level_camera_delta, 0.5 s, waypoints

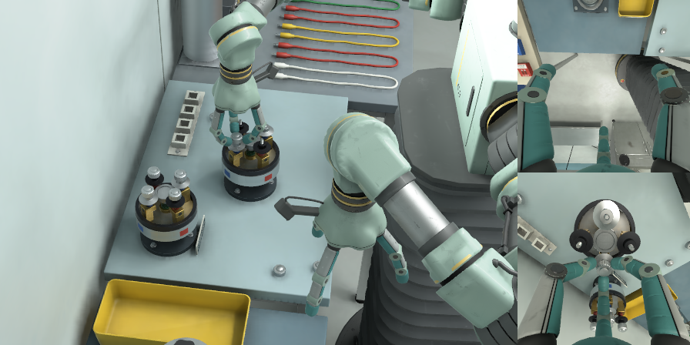R -26 1111 1238, 0 100 0, 18 0 -98, 25, tips 0 -21 146, 18 10 146, -18 10 146. L 137 937 760, 0 100 0, -40 0 92, 142, tips 0 82 147, 71 -41 147, -71 -41 147. Base. Camera 1266, 1 70 71, 100 -2 0

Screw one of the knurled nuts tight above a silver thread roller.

R500501500499358500503t500500500i502501501m499501501 L500500500 B500499500
